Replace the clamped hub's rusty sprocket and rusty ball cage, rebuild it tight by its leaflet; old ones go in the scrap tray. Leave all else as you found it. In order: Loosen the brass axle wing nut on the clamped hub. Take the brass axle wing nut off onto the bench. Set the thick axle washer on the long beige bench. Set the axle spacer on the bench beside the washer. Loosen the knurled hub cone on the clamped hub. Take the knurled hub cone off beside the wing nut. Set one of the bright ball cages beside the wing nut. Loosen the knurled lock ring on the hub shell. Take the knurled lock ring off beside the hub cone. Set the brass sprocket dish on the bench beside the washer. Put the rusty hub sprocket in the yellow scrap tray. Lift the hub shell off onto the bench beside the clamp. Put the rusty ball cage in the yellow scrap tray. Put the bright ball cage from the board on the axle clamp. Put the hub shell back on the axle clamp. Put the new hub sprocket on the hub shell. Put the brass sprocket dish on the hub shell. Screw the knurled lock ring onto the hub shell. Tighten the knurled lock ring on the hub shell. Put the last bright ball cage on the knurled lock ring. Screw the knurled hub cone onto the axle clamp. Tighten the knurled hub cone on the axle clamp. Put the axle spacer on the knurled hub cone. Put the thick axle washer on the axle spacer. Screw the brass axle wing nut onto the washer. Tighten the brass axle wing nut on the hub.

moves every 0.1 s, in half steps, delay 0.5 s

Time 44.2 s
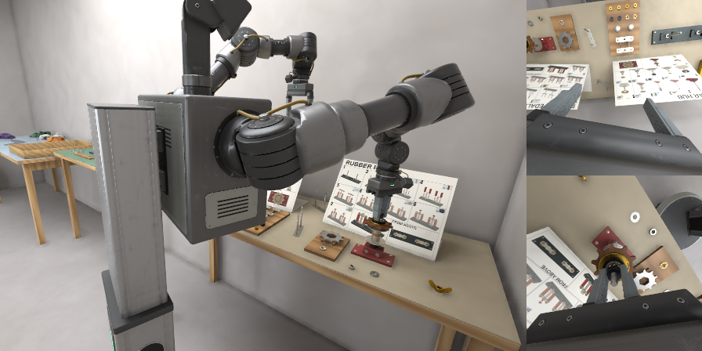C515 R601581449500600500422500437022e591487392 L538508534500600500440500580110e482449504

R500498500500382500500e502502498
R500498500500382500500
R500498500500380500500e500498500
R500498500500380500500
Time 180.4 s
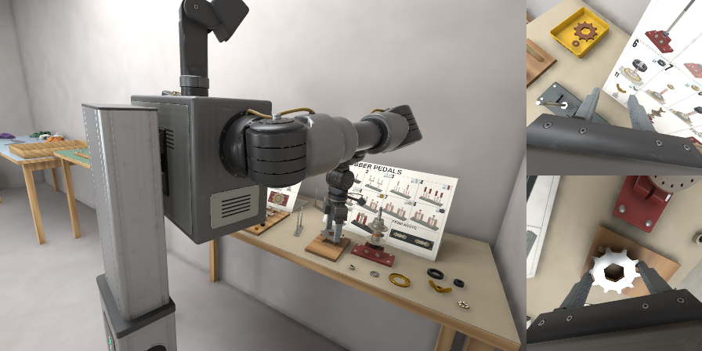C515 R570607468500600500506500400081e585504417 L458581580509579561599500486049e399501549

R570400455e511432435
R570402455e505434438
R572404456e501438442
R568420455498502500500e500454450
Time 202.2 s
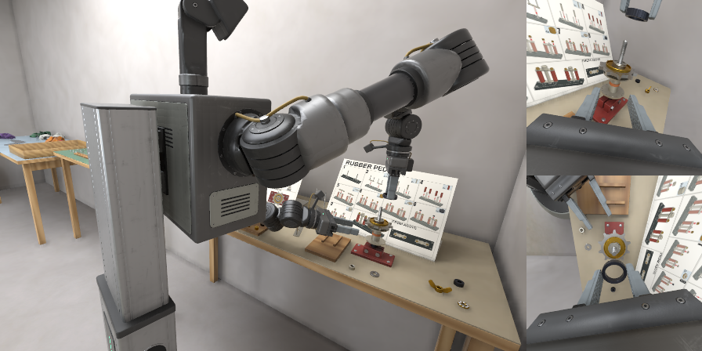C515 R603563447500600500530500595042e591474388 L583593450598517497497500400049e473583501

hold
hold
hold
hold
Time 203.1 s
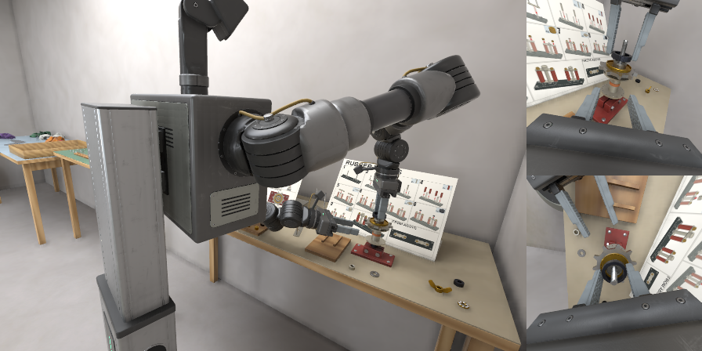C515 R601580449500600500519500598042e593484393 L583593450598517497497500400049e473583501

R506508498504500520500
R504508498503500514500
R500506500
hold
R498500500500500500500
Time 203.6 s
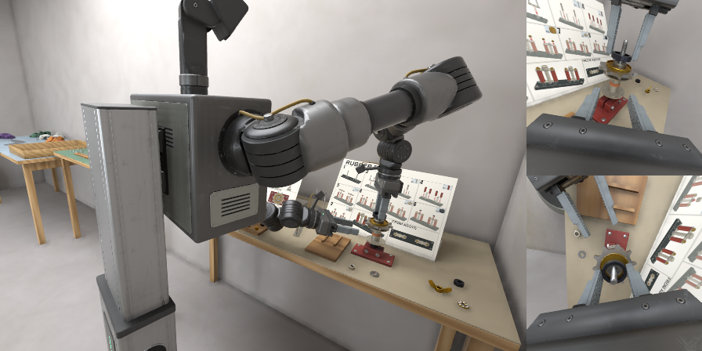C515 R601580449493600502519500598042e595486391 L583593450598517497497500400049e473583501

R496500500
R496500500
R496502502
R496500502500500496500
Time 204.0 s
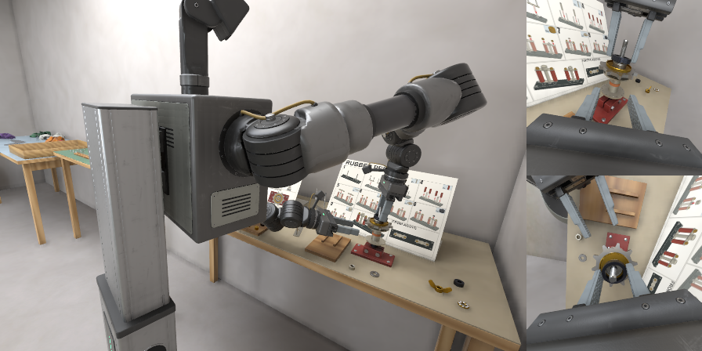C515 R602582449486599503520500598042e595488391 L583593450598517497497500400049e473583501

R498502502497500488500
R498502500496500478500
R498506500496500480500
R500508500497500488500
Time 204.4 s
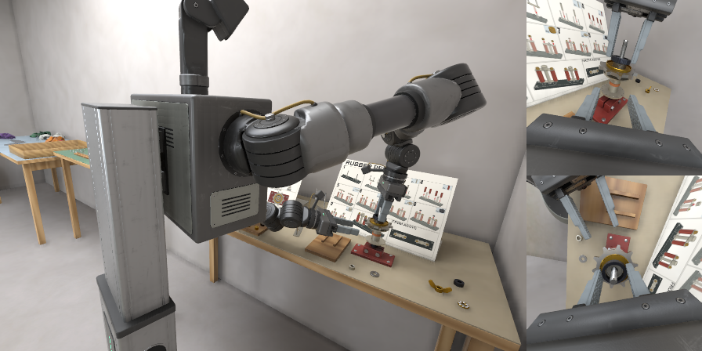C515 R601582449486599503519500598042e596488391 L583593450598517497497500400049e473583501

R502510500
hold
R500502500
hold
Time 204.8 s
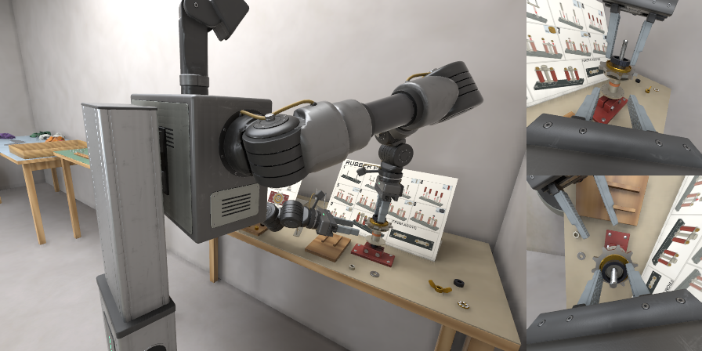C515 R601583449498600501520500598042e594487392 L583593450598517497497500400049e473583501

hold
L516504499500502500500
L530508498500504500500
L540510499500504500500
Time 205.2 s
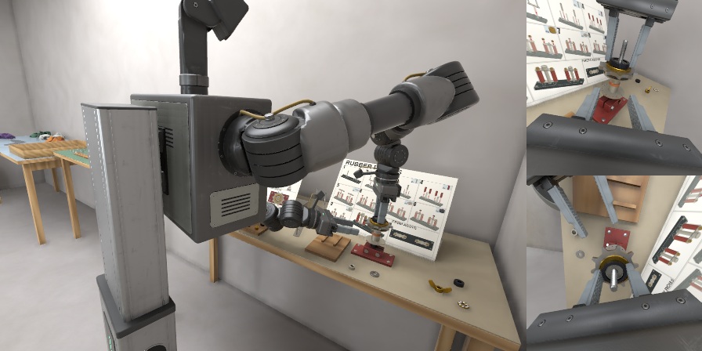C515 R601584449500600500520500598042e594487393 L583593450598517497497500400049e473583501

L542512499500506500500
L544512498
L544510496500504500500
L544510496
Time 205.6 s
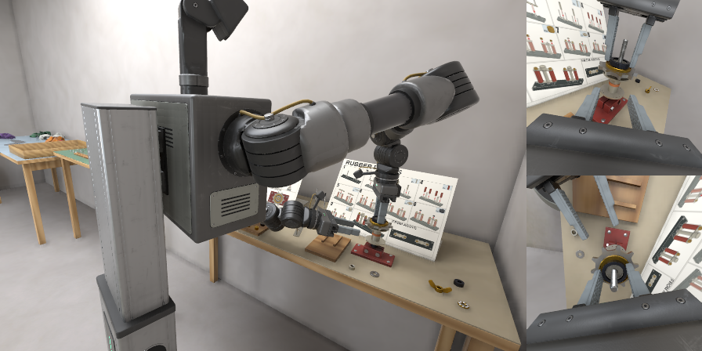C515 R601584449500600500520500598042e594487393 L585593449598517496496500400049e474583501

L542508497
L540508497
L534506497
L522504498
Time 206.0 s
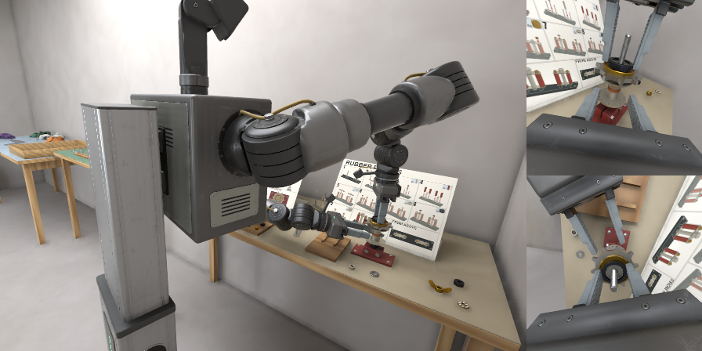C515 R601584449500600500520500598042e594487393 L594596449598517493493500400049e478581499

hold
hold
L498498500500500500462
hold
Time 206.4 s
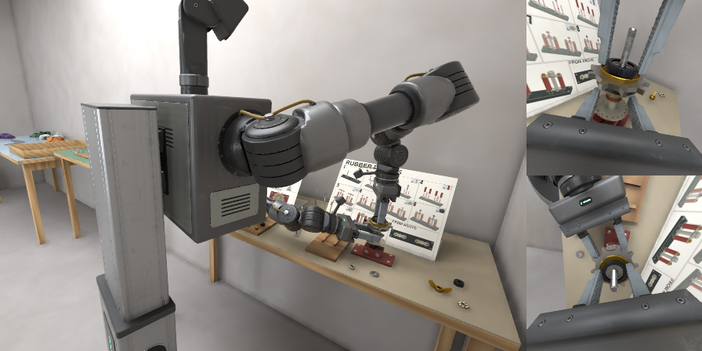C515 R601584449500600500520500598042e594487393 L602597448598517493492500400049e484579494

L500500500
hold
hold
hold
hold
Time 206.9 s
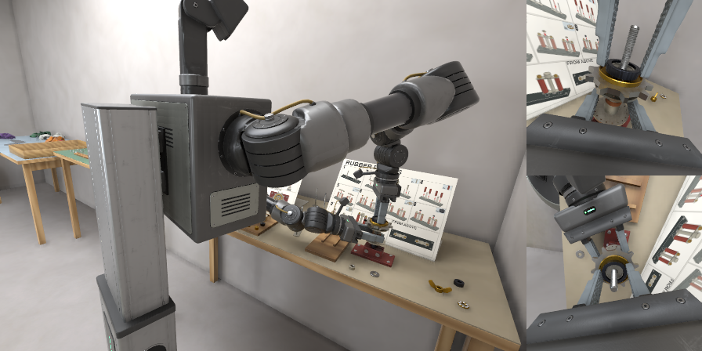C515 R601584449500600500520500598042e594487393 L604598448598517493492500400049e485578492

hold
R500502500500544500500
R500502500500588500500
R500502500500612500500
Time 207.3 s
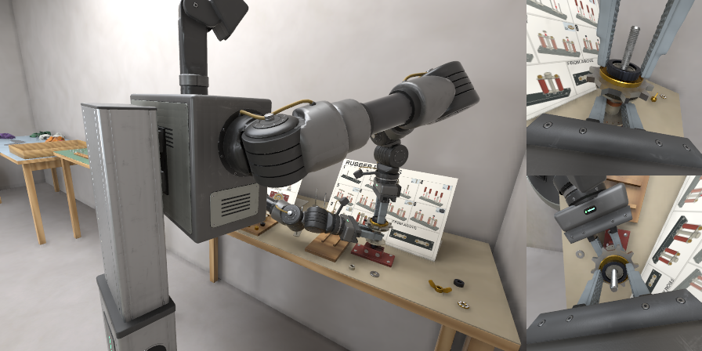C515 R601584449500600500520500598042e594487393 L604598448598517493493500400024e485578492

R500502500500614500500
R500502500500614500500
R500502500500614500500
R500502500500616500500
R500502500500614500500e500504498
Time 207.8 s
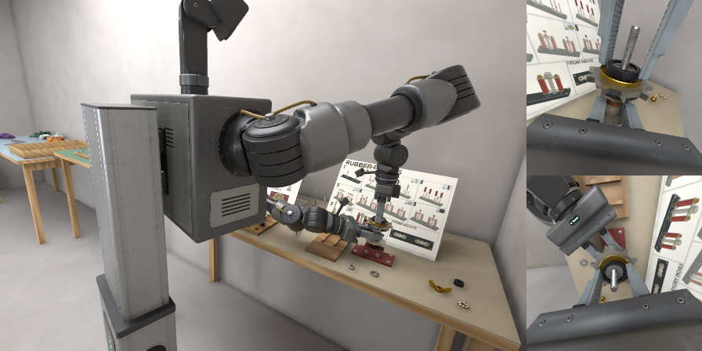C515 R601584449500600500562500579042e595490392 L604598448598517493492500400024e485578492

R498502500500614500500
R498502500500614500500e498496500
R498502500500614500500e500498498
R500502500502614500500
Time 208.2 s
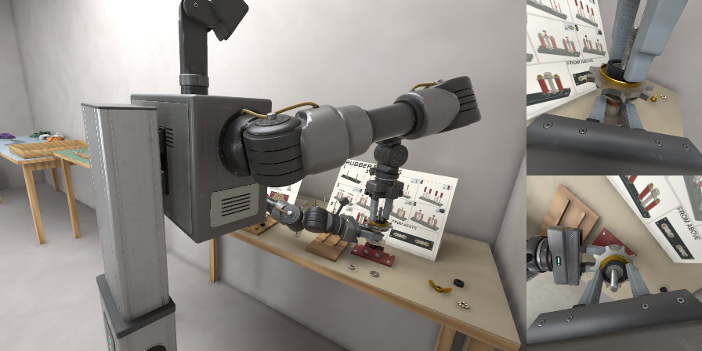C515 R601584449500600500598500521042e597493392 L604598448598517493492500400024e485578492

R498502500500614500500e500500500
R500502500500614502500
R498502502500614502500e498494502
R498502502500614502500
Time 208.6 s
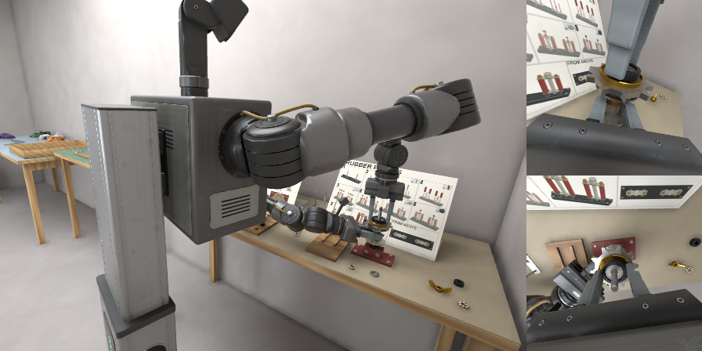C515 R601584449500600500584500446042e597494391 L604598448598517493492500400024e485579493

R498502502500612500500e500500502
R498502500500614500500e500500500
R498502500500612500500
R500502502500614500500e500502500
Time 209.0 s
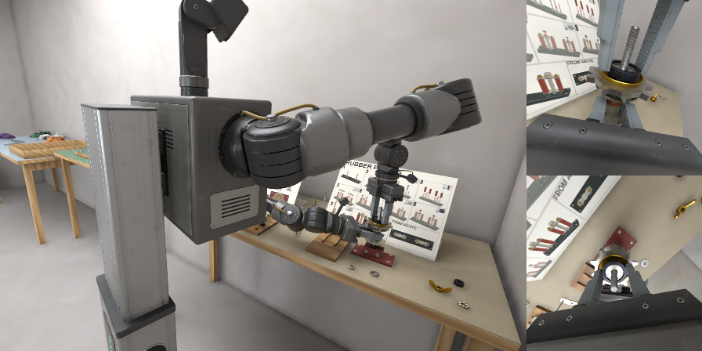C515 R601584449500600500520500402042e597494391 L604598448598517493492500400024e485579493

R500502502500614502500e498496504
R500502502500614500500
R500502502500614500500e500500500
R500502502502614500500
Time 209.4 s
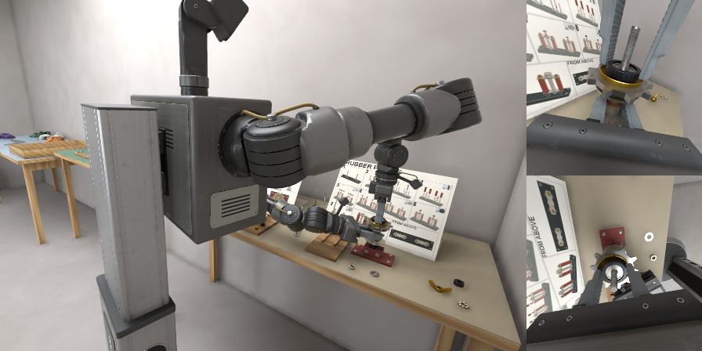C515 R601584449500600500445500417042e597494391 L604598448598517493493500400024e485578493

R500502502502612500500e500498498
R500502502502614500500e500500500
R500502502500614500500
R502502502500606500510
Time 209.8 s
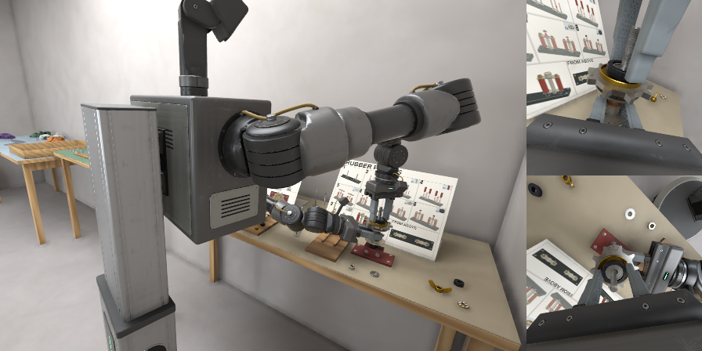C515 R601584448500600499400500490042e597494391 L604598448598517493493500400024e485579493

R502502502502570500509
hold
R500500500500506500500
R500498500500492500500
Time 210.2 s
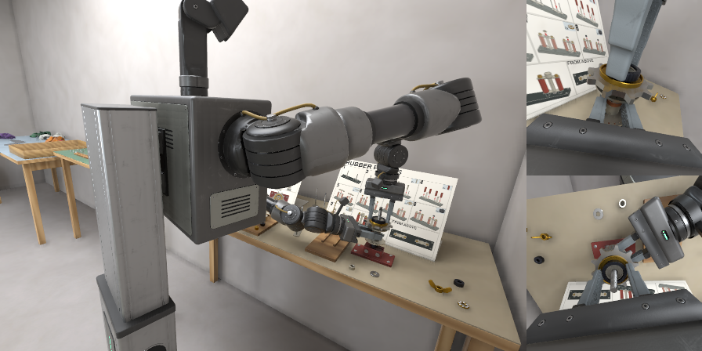C515 R601584449500600500423500563042e597495391 L604598448598517493493500400024e485579493

R500500500500454500500e496486504
R500500498500410500500
R498500500500386500500
R500498500500382500500e494480506
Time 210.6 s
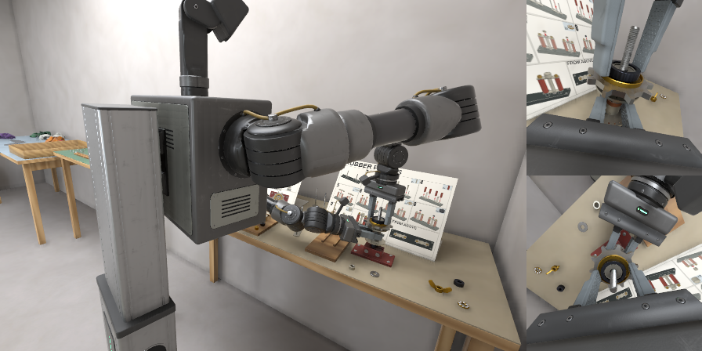C515 R601584449500600500446500584051e598497391 L604598448598517493493500400024e485578493

R500500500500382500500
R500500500500380500500e492476505
R500500500500380500500
R500500500500380500500
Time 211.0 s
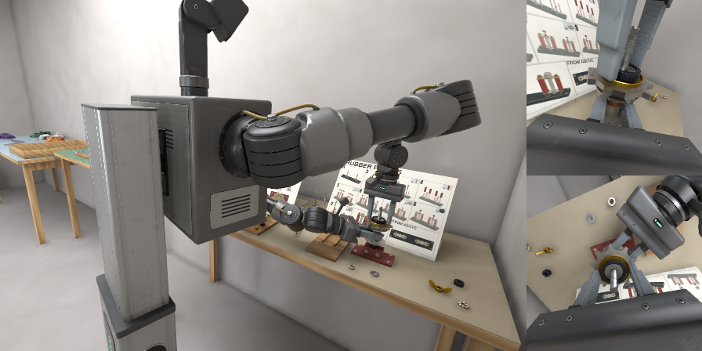C515 R601584449500600500417500556051e597495391 L604598448598517493492500400024e485579493

R500500500500382500500
R500500498500380500500e498494500
R500498500500380500500e502504496
R500500498500380500500
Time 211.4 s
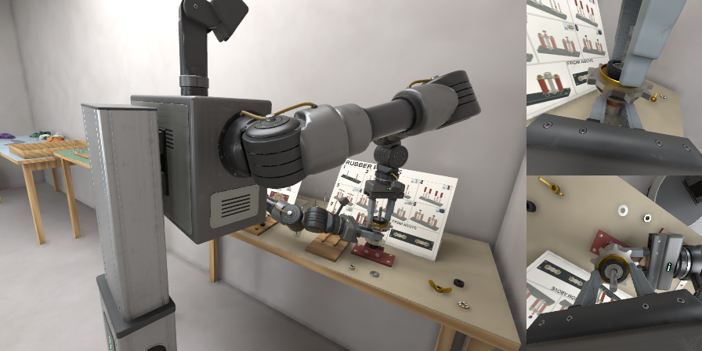C515 R601584449500600500406500466051e595490393 L604598448598517493493500400024e486578492

R500500500502382500500e500498498
R500500500502382500500
R500500500500382500500e502504498
R502500500500380498500
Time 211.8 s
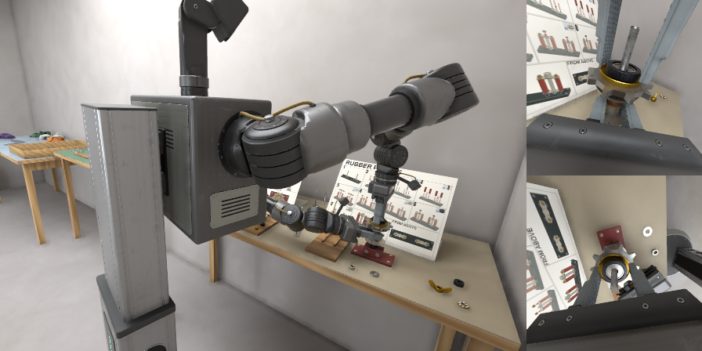C515 R601584449500600500461500408051e594488393 L604598448598517493493500400024e486578493

R500500500500380500500e502506498
R500498500500380500500
R500500498500382500500e502506498
R500500500502380500500
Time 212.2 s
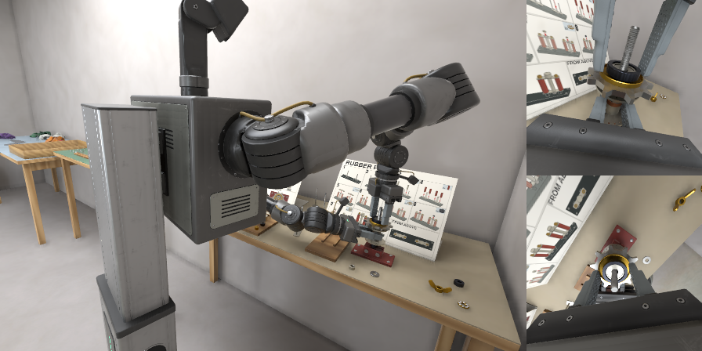C515 R601584449500600500541500409051e594488393 L604598448598517493493500400024e486578492

R500502500500380500500e502504498
R500498500500380500500
R500500500500382500500e500500500
R500500500500388500500e502504496
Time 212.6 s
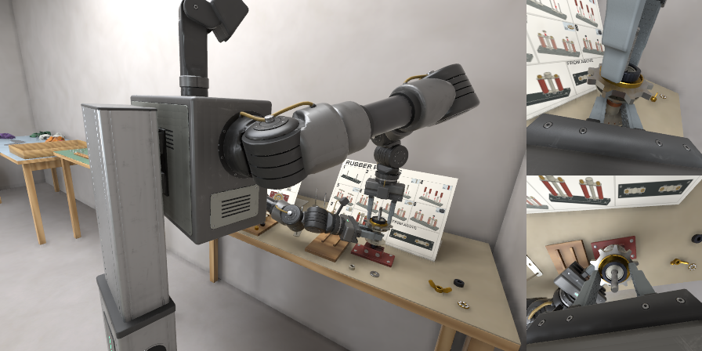C515 R601584449500600500595500469051e594488393 L604598448598517493492500400024e486579493

R500500500500426500500
hold
hold
R500500500500500500480
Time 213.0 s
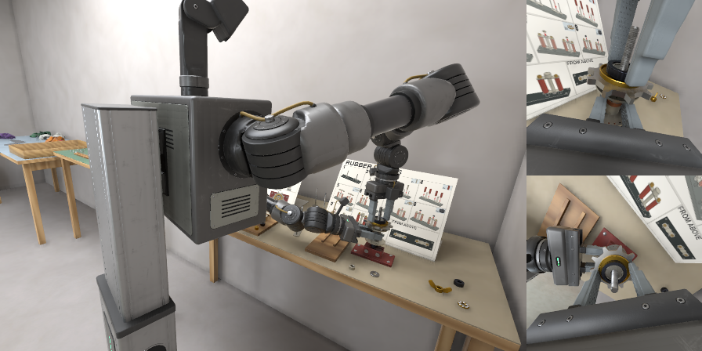C515 R601584449500600500587500549051e594488393 L604598448598517493492500400024e486578492

hold
hold
hold
hold
